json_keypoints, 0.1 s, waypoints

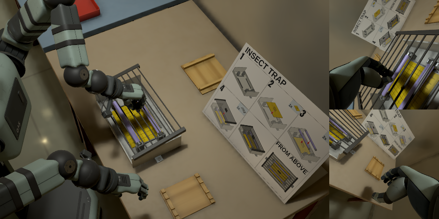R 465 -224 152, -1 -1 -100, 97 23 -1, 40, tips 13 13 104, 17 66 105, 4 66 106, -11 66 102. L 466 91 119, 5 10 -99, -94 -33 -8, 7, tips 14 -30 104, 18 -51 105, 4 -48 105, -11 -45 102. Base. Camera 565 -700 1204, 0 58 -81, 100 1 0
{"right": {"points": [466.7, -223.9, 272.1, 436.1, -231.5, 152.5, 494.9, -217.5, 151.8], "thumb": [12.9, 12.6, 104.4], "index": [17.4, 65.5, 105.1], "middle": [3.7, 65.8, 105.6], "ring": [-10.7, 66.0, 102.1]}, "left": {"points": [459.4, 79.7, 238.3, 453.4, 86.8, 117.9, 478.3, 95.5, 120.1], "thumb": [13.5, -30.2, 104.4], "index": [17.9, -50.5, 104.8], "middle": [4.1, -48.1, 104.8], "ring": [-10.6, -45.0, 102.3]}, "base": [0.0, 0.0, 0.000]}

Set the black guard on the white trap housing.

{"right": {"points": [466.5, -223.9, 272.1, 436.0, -231.7, 152.5, 494.6, -217.7, 151.8], "thumb": [12.7, 12.4, 104.4], "index": [17.3, 65.6, 105.0], "middle": [2.8, 66.0, 105.6], "ring": [-10.6, 65.7, 101.7]}, "left": {"points": [459.9, 81.9, 238.8, 456.4, 90.1, 118.7, 475.3, 96.4, 120.3], "thumb": [11.9, -51.3, 95.4], "index": [16.8, -38.7, 101.0], "middle": [4.2, -41.8, 101.8], "ring": [-10.1, -41.3, 100.7]}, "base": [0.1, -0.2, 0.001]}
